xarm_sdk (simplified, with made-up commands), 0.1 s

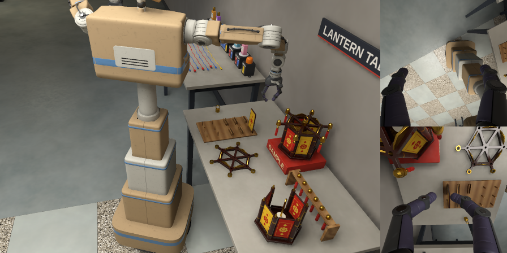R 192 -644 318, 0 0 -100, -37 93 0, 25, tips 0 -21 146, 0 20 147. L 353 281 571, 0 0 -100, 0 -100 0, 126, tips 0 75 146, 0 -74 147. Base. Camera -1299 -490 1231, 77 15 -62, 21 -98 2
right.set_servo_cartesian([192.4, -643.8, 317.5, -179.9, 0.1, -158.2])
right.set_gripper_position(166)
right.move_thumb(0.0, -21.1, 146.0)
right.move_index(0.0, 20.1, 146.9)
left.set_servo_cartesian([353.1, 280.7, 571.1, -180.0, 0.2, 0.1])
left.set_gripper_position(850)
left.move_thumb(0.0, 74.6, 146.0)
left.move_index(0.0, -74.0, 146.6)
base.move(0.0, 0.0, 0.0)

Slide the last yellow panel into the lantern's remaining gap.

right.set_servo_cartesian([191.5, -644.1, 317.6, -179.8, 0.2, -158.2])
right.set_gripper_position(164)
right.move_thumb(0.0, -20.7, 145.9)
right.move_index(0.0, 20.2, 146.9)
left.set_servo_cartesian([352.3, 280.6, 571.4, -179.9, 0.1, 0.0])
base.move(25.8, 22.9, 2.3)
